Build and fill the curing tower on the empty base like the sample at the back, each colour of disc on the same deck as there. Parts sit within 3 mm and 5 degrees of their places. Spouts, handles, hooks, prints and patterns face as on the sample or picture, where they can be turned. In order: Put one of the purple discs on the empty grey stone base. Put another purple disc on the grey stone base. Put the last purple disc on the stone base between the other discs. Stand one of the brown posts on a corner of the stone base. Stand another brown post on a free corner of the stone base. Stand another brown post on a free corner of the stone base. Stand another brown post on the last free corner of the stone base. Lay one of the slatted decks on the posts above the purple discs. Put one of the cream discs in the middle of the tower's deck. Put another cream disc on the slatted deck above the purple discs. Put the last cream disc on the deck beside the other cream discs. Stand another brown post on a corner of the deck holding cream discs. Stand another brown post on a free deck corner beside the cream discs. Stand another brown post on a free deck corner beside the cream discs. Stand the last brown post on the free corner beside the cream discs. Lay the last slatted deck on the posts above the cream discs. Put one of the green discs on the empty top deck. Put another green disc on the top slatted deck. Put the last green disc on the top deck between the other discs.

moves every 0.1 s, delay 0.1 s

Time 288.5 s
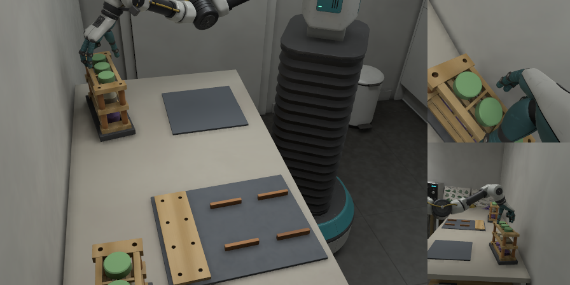C538 R409665581498600500426499433094t515492624i524600626m506601625r490541561l478539555e489650639

R537458514t500501500r500500502
R536460513r500500502
R533465512r500500502l500500502
R528472510r500500502
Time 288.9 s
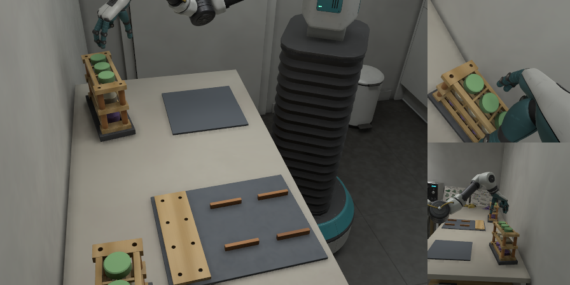C538 R422650586498600500426498433092t515493624i524600626m506601625r490541563l479539557e486649649

R519486507r500500502l500500502
R512499504
Rr500499501
R503501501r500499501
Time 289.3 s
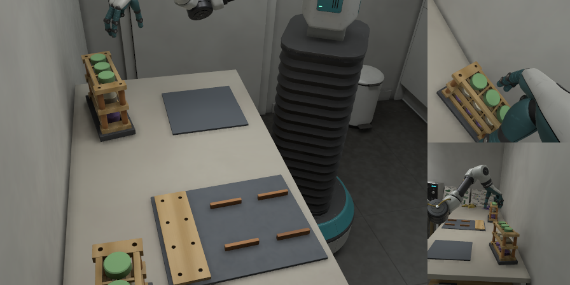C538 R429646588498600501426499433092t515493624i524600626m506601625r490541565l479539559e485648655

hold
hold
hold
hold
hold
